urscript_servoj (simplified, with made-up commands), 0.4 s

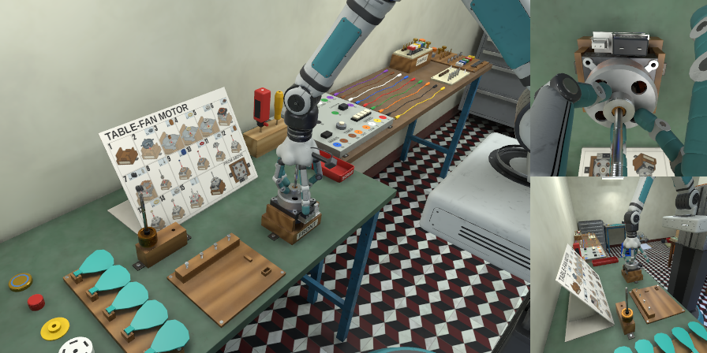R joints -13 37 115 -3 28 -20, 517 105 133, 0 -2 -100, 81 59 -2, 35, tips 0 -25 146, 97 -31 141, 14 21 146, -16 21 147, -97 -32 142. Torso joints 798. Base. Camera 4 819 761, 54 -62 -57, -74 -68 4
servoj([-0.2348, 0.6480, 2.0037, -0.0447, 0.4958, -0.3528])
rq_move(198)
set_thumb([0.000, -0.025, 0.146])
set_index([0.097, -0.031, 0.141])
set_middle([0.014, 0.021, 0.146])
set_ring([-0.016, 0.021, 0.147])
set_little([-0.097, -0.032, 0.142])
set_torso([0.798])
set_base([0.000, 0.000, 0.0000])

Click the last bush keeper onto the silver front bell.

servoj([-0.2251, 0.6247, 2.0079, -0.0060, 0.5098, -0.3966])
set_index([0.111, -0.036, 0.130])
set_middle([0.015, 0.021, 0.146])
set_little([-0.111, -0.036, 0.131])
